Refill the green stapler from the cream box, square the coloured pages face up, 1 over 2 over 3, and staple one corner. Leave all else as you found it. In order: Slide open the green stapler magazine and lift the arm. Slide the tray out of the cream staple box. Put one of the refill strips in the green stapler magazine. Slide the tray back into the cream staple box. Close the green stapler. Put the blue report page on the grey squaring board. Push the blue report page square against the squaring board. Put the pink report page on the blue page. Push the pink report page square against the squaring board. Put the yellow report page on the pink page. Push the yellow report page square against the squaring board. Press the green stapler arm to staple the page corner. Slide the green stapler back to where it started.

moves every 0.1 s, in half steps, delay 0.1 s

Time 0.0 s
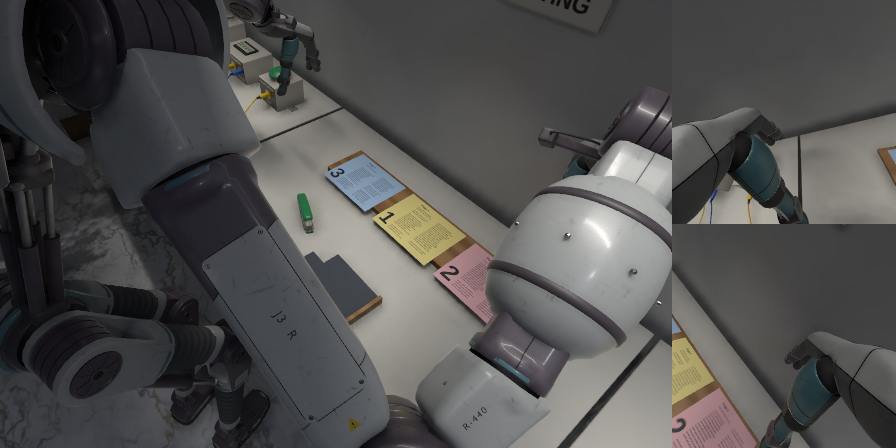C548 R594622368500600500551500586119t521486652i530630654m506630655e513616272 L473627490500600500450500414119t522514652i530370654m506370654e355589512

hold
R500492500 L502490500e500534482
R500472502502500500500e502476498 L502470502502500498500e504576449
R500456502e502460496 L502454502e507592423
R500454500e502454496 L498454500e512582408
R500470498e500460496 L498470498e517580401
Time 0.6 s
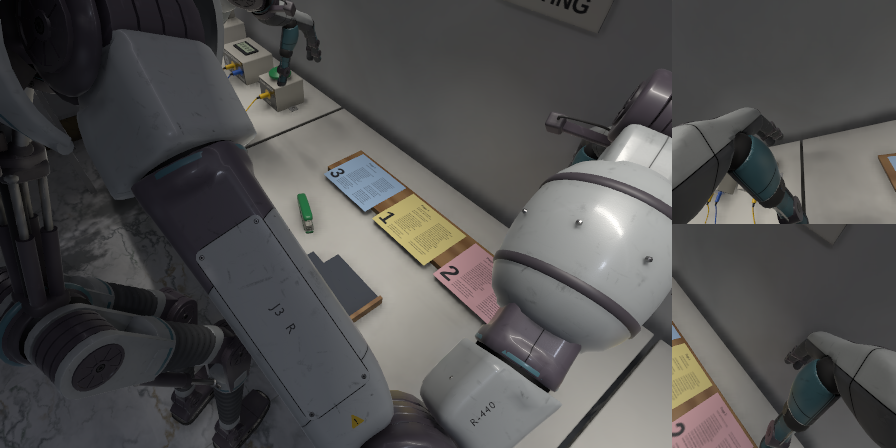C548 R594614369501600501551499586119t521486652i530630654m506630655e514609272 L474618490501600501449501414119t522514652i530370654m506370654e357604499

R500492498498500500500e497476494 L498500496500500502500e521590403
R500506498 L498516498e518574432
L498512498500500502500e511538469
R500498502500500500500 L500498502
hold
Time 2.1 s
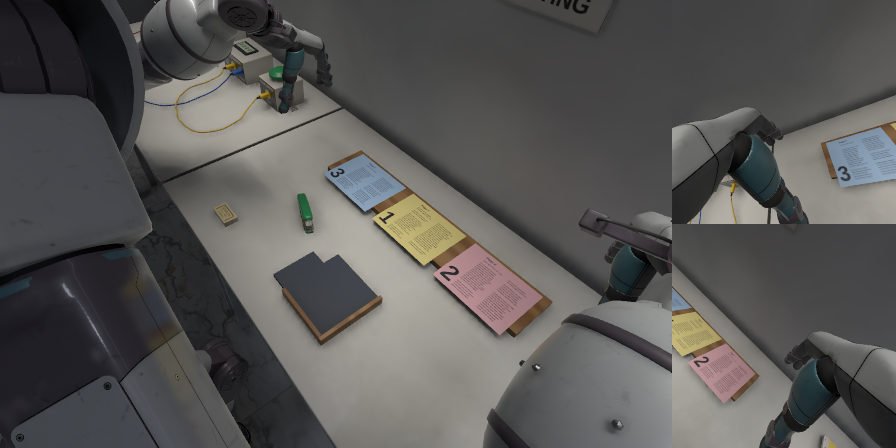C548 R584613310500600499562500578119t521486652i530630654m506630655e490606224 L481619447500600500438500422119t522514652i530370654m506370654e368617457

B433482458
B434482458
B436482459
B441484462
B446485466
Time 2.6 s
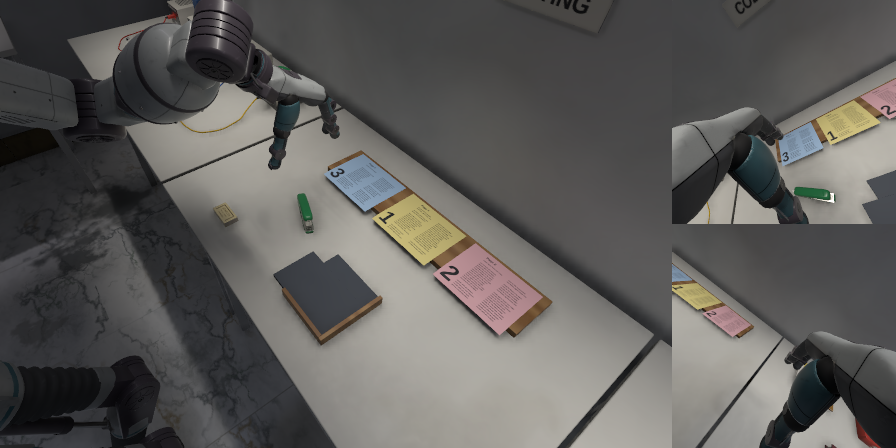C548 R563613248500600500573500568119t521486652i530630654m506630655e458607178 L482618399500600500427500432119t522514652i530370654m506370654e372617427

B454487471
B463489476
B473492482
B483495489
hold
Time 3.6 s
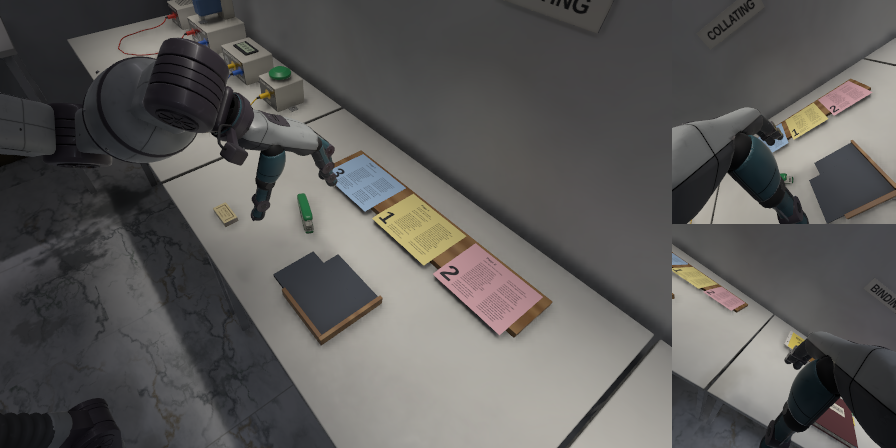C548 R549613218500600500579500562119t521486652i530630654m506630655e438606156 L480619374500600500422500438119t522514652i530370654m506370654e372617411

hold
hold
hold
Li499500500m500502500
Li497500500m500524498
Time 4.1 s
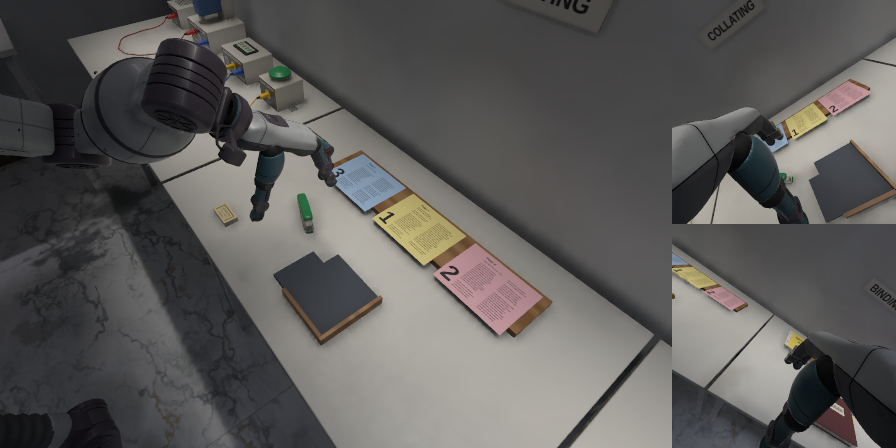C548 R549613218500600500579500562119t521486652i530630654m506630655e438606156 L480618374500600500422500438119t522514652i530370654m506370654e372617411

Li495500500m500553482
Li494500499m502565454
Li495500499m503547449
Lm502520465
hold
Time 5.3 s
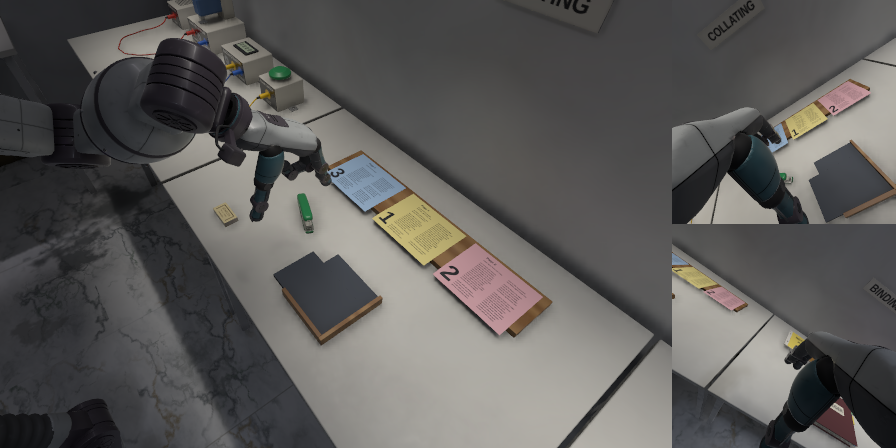C548 R549613218500600500579500562119t521486652i530630654m506630654e438606156 L480618374500600500422500438083t522514652i522376654m508445593e372617411

Ri494500499m501435470
Ri493500499m502439449
Rm503465448
hold
hold
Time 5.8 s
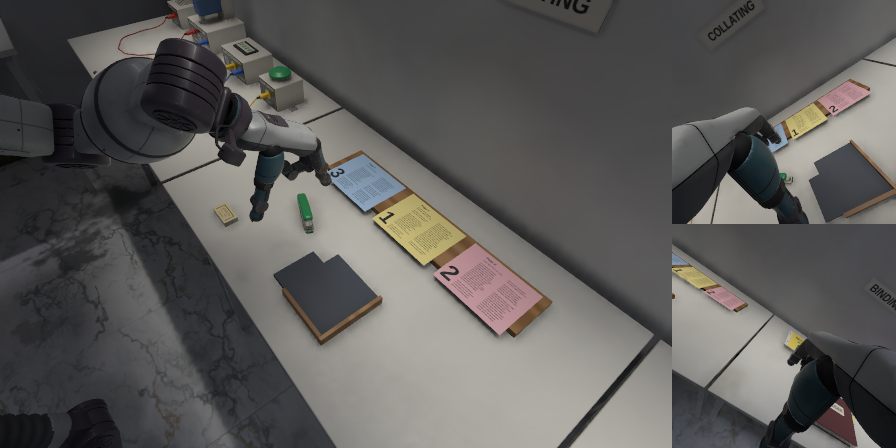C548 R549613218500600500579500562086t521486652i522630653m508556600e438606156 L480618374500600500422500438083t522514652i522376654m508445593e372617411

Rm500499496
hold
hold
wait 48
Re499490492
Re495472476
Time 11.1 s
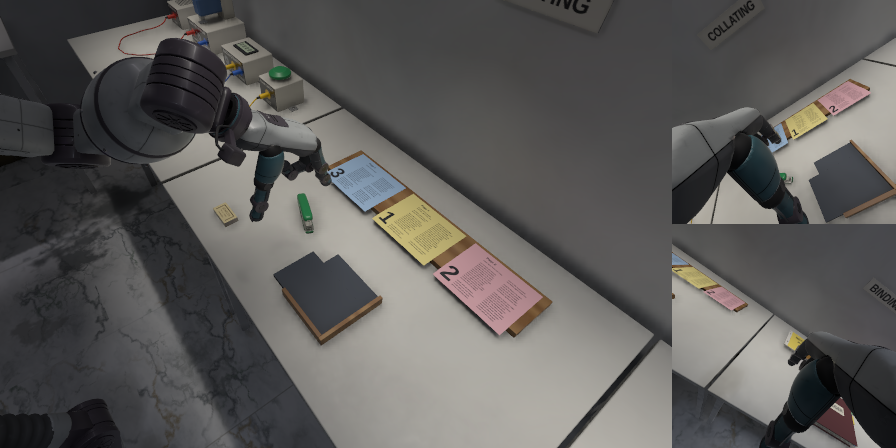C548 R549613218500600500579500562085t521486652i521630653m508554593e438606155 L480618374500600500422500438083t522514652i522376654m508445593e372617411

Re494456466
Re494450464
Re494448464
Re492450467
Re495450470
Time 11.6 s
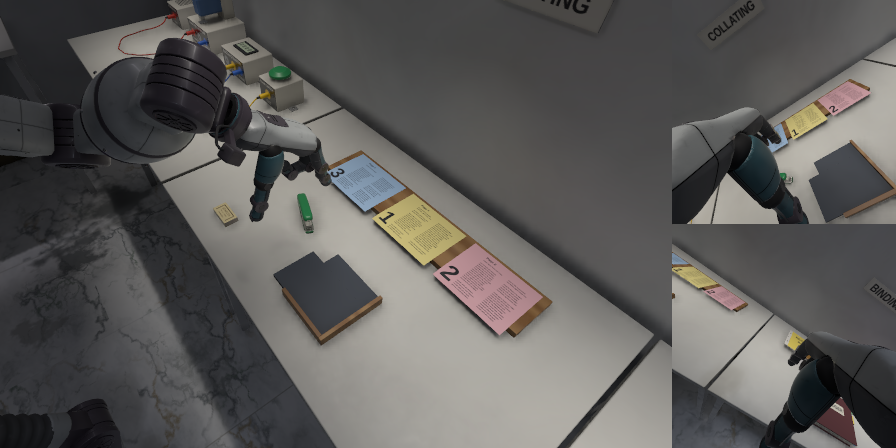C548 R548613217500600499579501562085t521486652i521630653m508554593e437593146 L480619374500600500422500438083t522514652i522376654m508445593e372618411

Re497448472
Re497450474
Re497452476
Re500454480
hold
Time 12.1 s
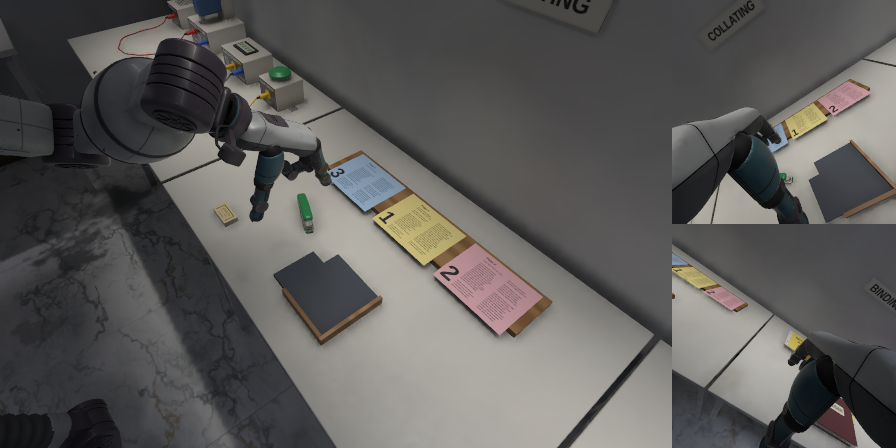C548 R548613218500600500579500562085t521486652i521630653m508554593e436580140 L480618374500600500422500438083t522514652i522376654m508445593e372617411

hold
hold
hold
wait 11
R484510540506504503500t500503501i500490502 L482518540496500496500t500497501i499504500
R469522582513508505500t500507501i500486502 L467534580491498491500t500493501i499507500
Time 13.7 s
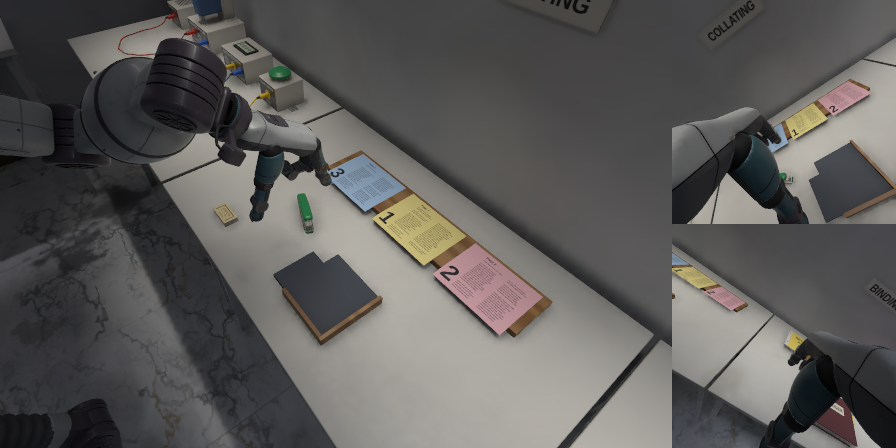C548 R548613218500600500579500562085t521486652i521629653m508554593e436580140 L480618374501600500421500438083t522514652i522376655m508445593e369618412

R459526605515510506500t500510501i500485501 L453546604487498489500t500491501i500509499
R457522605517510506500t500510500i500488500 L453542604487498487500t500490501i500507499e369494531
R461526603517508506500t500510500i500490500 L457544601489498487500t500490500i500507499e370486527
R463530599517508508500t500510500i500490500 L459544599489498487500t500489500i500508500e377484520
R463530599517510508500t500510500i500490500 L459544597489498489500t500489500i500510500e385482515
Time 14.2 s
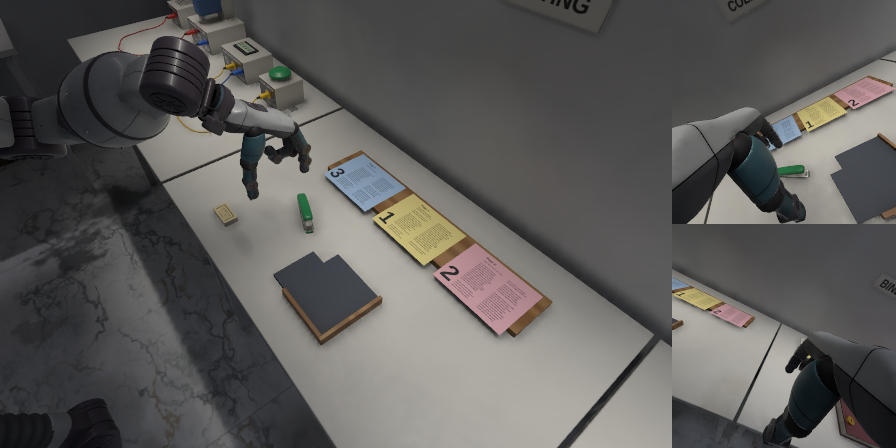C548 R538620245494599514584497555059t522501653i522607654m508554593e440583143 L469629400510599490422501437061t522499654i521390655m508445593e336616419

R461528599517510508500t500511500i500489500 L457544599487498489500t500490500i500510500
R461526601517508506500t500511500i500489500 L457542601489498487500t500490500i500510500
R461528601519508506500t500511500i501489500 L457546601489498487500t499490500i500511500
R461528601519510506500t500511500i500495500 L457546599489498487500t500490500i500505500
R461528601517510506500t500510500i501496500 L460540591489498489500t500490500i500505500
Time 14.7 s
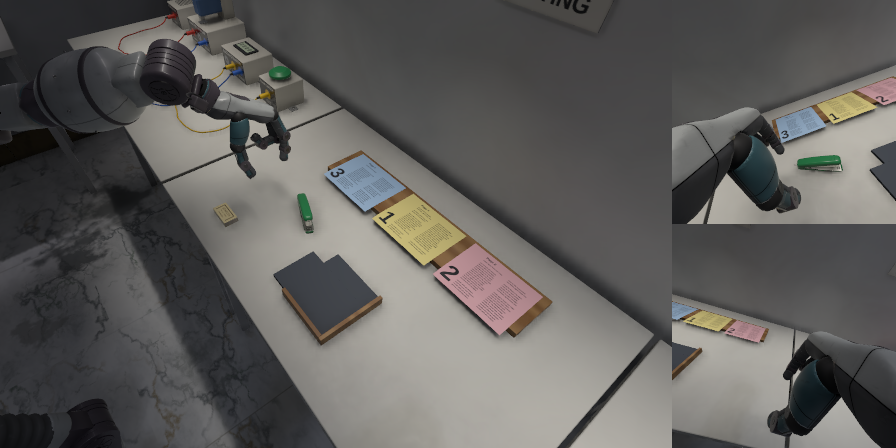C548 R527627272490595530588495546034t522518653i522590655m508554592e447591149 L459641425520596479423502436036t521483653i522406655m508445593e312610421

R461528601517510508500t500505500i499500500 L474526559493498493500t500499500i500504500
R461530601517510508500t500505499i501490499m500500499 Lt501489498i502517497m500500497
R461530599517510506500t500499500i500499500m500500501 Lt500499500i500501500m501500500
R461528599519508506500t500502500i500499500m500500501 Lt500499500i500499500m500500501
R459528601519508506500t500503500i500498500 Lt500501500i499493501
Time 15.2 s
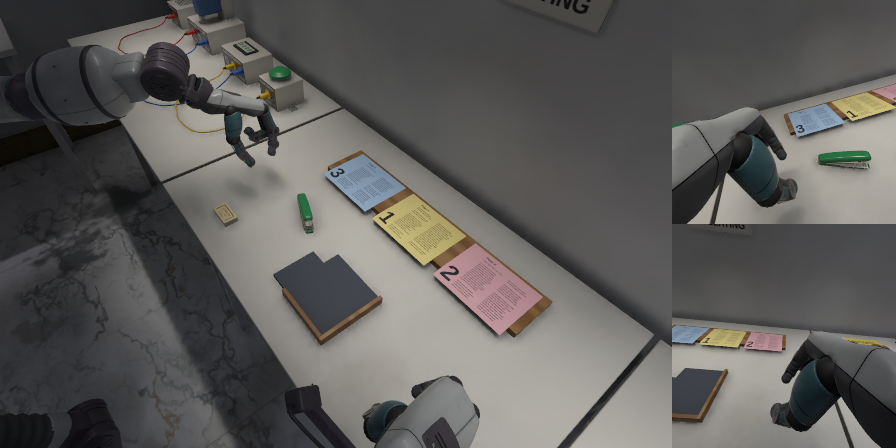C548 R517635299487589544593495537024t521526653i523585654m508554593e448611165 L454645435524594476424503435023t522473653i523415654m509446592e307608421

R459530601517510506500t501515497i502485497m500500497
R459530601517510508500t500501500i500501500m501500500
R459528601517510508500t500498501i499506501m500500501
R459530601517510506500
R459530601517510506500e450572596
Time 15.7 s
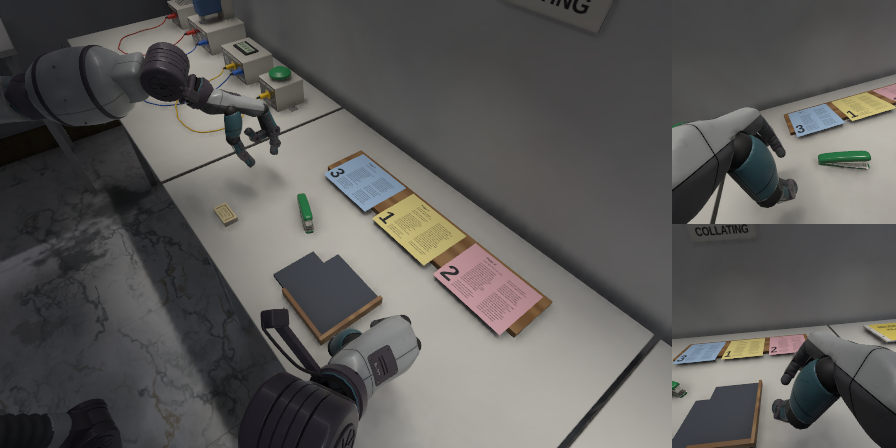C548 R506642327486580558596496529019t522530653i523585654m509554593e439635190 L454645435524594476424503435025t522473653i522411654m508445593e307608421

R459530601517508506500
R459528599517508506500
R459530599517510506500
R459530601517510506500
R457530601517510506500
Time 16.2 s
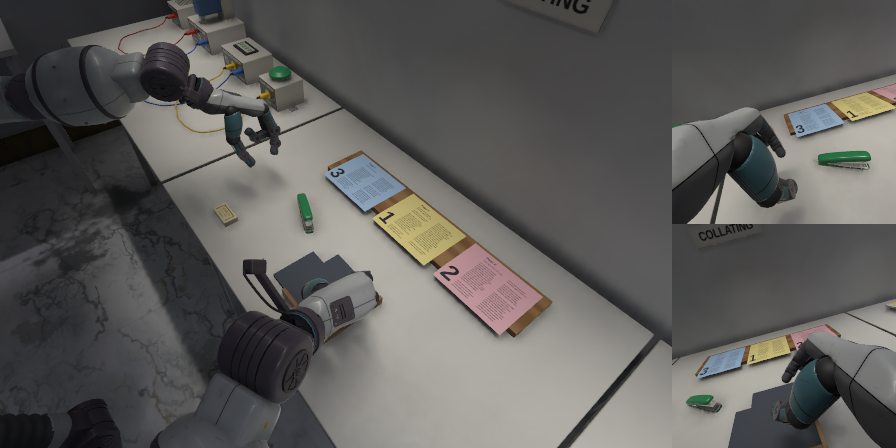C548 R495649354486569571598499520021t522529653i522586655m508554593e423650216 L454645435524594476424503435025t522473653i522411654m508445593e307608421

R459528601515510506500e449526584
R459530601515510508500e487512560
R462528593515510506500e509506543
R476520557510506503500e509502525
R490508521504502502500e503502508 L500500500
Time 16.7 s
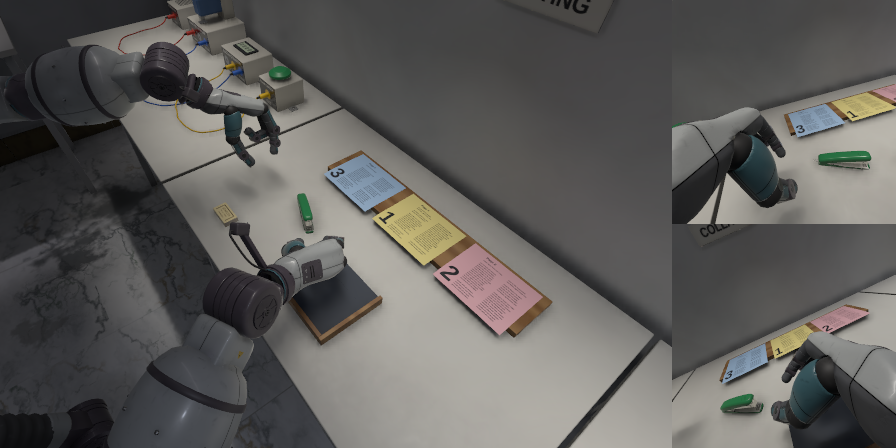C548 R485656380489558580599503512021t522529653i522586655m508554593e418654231 L454645435524594476424503435025t522473653i522411654m508445593e307608421

Re502500498
hold
hold
hold
hold
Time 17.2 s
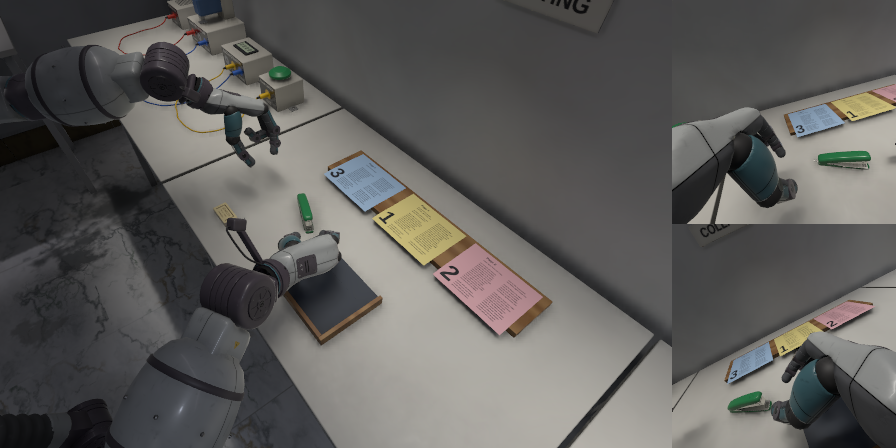C548 R485656381489558581599503512021t522529653i522586655m508554593e418654231 L454645435524594476424503435025t522473653i522411654m508445593e307608421

hold
R498514520e528496503
R497528543500498500500e538496516
R496534553500496500500e526500531
R494532551e524498532
R493522543e533496522
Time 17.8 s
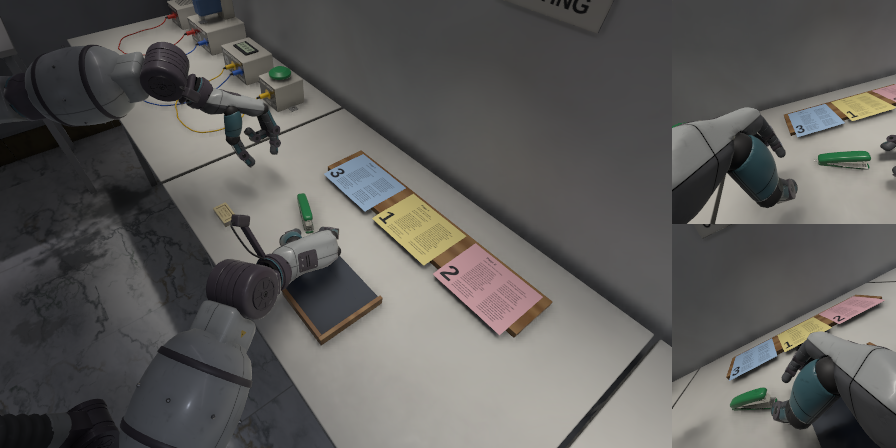C548 R484661389487557581599503513021t522529653i522586655m508554593e425654236 L454645435524594476424503435025t522473653i522411654m508445593e307608421

R494512535e525496523
R493510531e509500525
R493506529e510498521
R496504519e513498511
Re508498501
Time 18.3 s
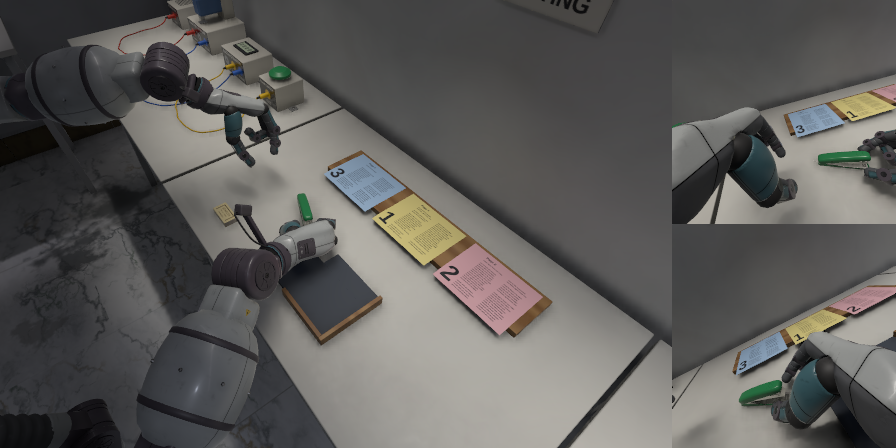C548 R482664398487557581599503513021t522529653i522586655m508554593e429653242 L454645435524594476424503435025t522473653i522411654m508445593e307608421

hold
hold
Rt500503500i500498500
Rt500506500i501495500
hold
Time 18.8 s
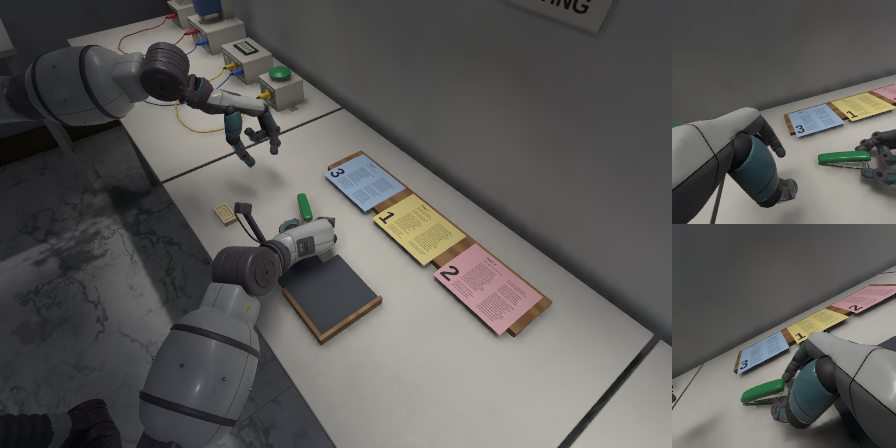C548 R482665398487557581599503514019t522531653i523585655m508554593e429653241 L454645435524594476424503435025t522473653i522411654m508445593e307608421

R500500500t499505500i500495500
Rt500504500i500495500
Rt500504500i500495500
Rt500504500i501495500
Rt500504500i501495500
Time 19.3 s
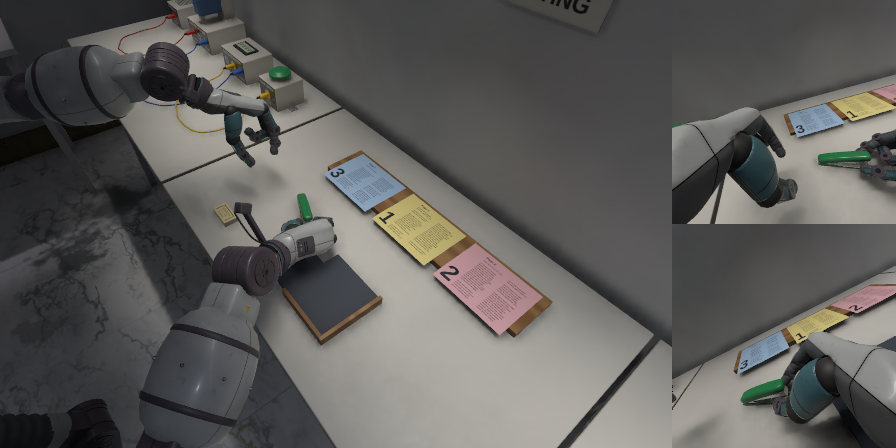C548 R482665398487557581599503513007t522538653i523577655m508554593e429653241 L454645435524594476424503435025t522473653i522411654m508445593e307608421

Rt500504500i501495500
Rt499504500i500495500
Rt500505500i500497500
Rt500503499i500497499m500500499
Rt501508497i501492497m500500497
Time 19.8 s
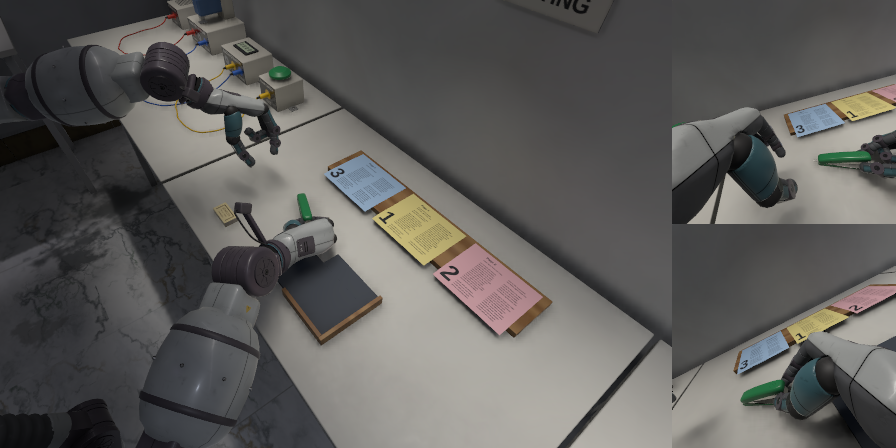C548 R482664398487557581599503513001t521542654i524573655m508554593e429653241 L454645435524594476424503435025t522473653i522411654m508445593e307608421

Rt501513495i502486495m500499496
Rm500500496
Rt501514496i502486495m500500496
Rm500500496
Rt502513496m500500496
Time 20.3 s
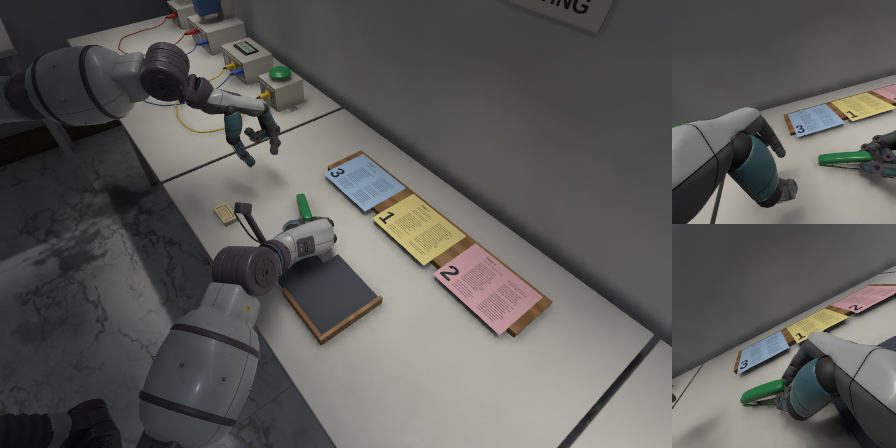C548 R482665398487557581599503513000t521543653i524572655m508554587e429653241 L454645435524594476424503435025t522473653i522411654m508445593e307608421

Rm500500496
R498500504500498500500
R487500528500486500500m500500496
R476498555500474500500
R470498570500468500500
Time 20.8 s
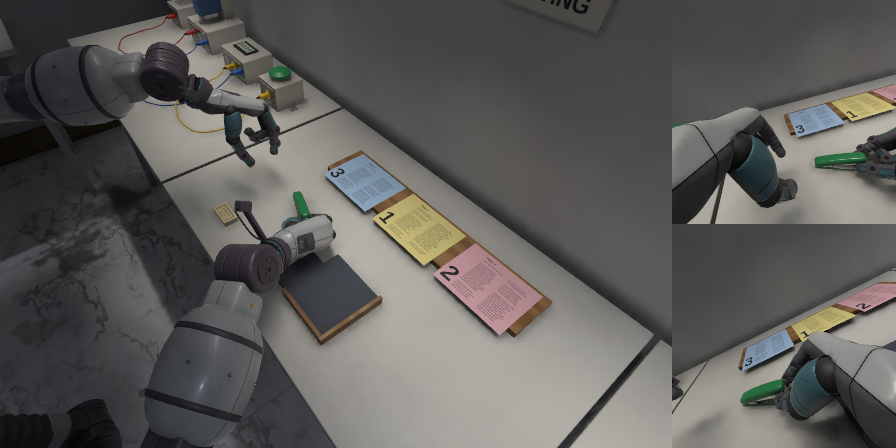C548 R479664404480557579597503522000t521543653i524572655m509554581e435651244 L454645435524594476424503435025t522473653i522411654m508445593e307608421

R468498572500466500500m500501498e591470536
R470498570500466500500e595464540
R471496568500468500500e590460544
R472496557500474502500
R475498545500480502500
